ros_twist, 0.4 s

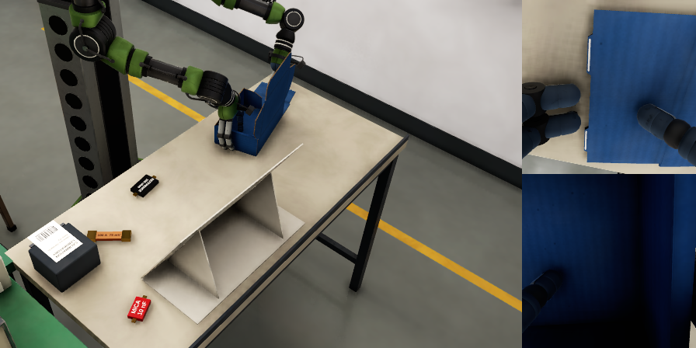R 431 -84 819, 18 0 -98, -2 -100 0, 75, tips 0 -47 145, 12 46 147, -12 46 146. L 461 228 805, -1 -7 -100, -4 -100 7, 40, tips 0 29 129, 12 -28 131, -12 -28 131. Base. Camera 942 -1391 2012, -22 69 -69, 93 35 5

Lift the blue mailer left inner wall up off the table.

right_twist: {linear: {x: 0.000, y: 0.000, z: 0.000}, angular: {x: 0.00, y: 0.00, z: 0.00}}
right_gripper: {position: 0.061}
right_thumb: {thumb_x: 0.000, thumb_y: 0.000, thumb_z: 0.000}
right_index: {index_x: 0.000, index_y: 0.000, index_z: 0.000}
right_middle: {middle_x: 0.000, middle_y: 0.000, middle_z: 0.000}
left_twist: {linear: {x: 0.001, y: -0.023, z: -0.008}, angular: {x: 0.00, y: 0.00, z: 0.00}}
left_gripper: {position: 0.040}
left_thumb: {thumb_x: 0.000, thumb_y: 0.000, thumb_z: 0.000}
left_index: {index_x: 0.000, index_y: 0.000, index_z: 0.000}
left_middle: {middle_x: 0.000, middle_y: 0.000, middle_z: 0.000}
cmd_vel: {linear: {x: 0.000, y: 0.000}, angular: {z: 0.000}}
